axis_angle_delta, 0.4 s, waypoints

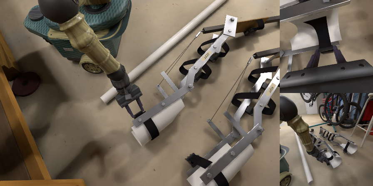R 300 -468 99, 36 -46 -81, -73 -68 6, 45. Camera 434 -731 871, -15 42 -89, 99 13 -11

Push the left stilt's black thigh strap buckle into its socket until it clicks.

position: 0.0 0.0 0.0; rotation: 0.00 0.00 -1.00 0.5; gripper: 5.5
